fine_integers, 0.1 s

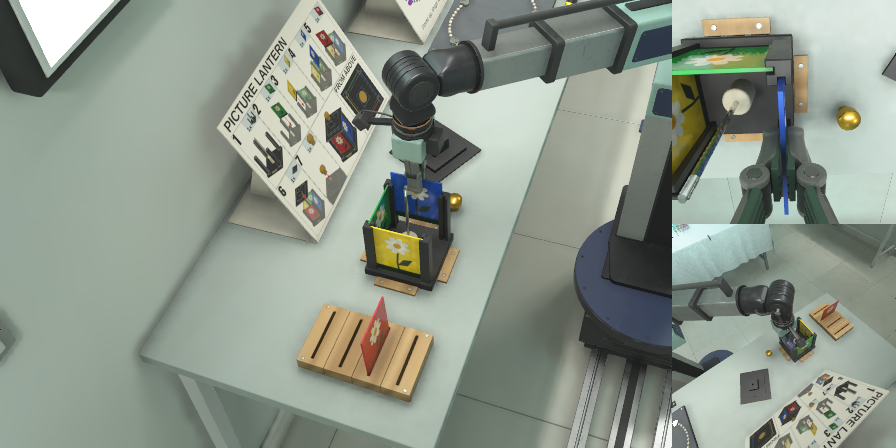R 533 -465 146, 0 0 -100, -100 0 0, 2. Camera 1430 -112 1186, -56 -33 -76, -39 92 -11
53289,-46470,14619,-22227,22158,38,168

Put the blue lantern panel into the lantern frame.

53251,-46385,12270,-22227,22156,4,1
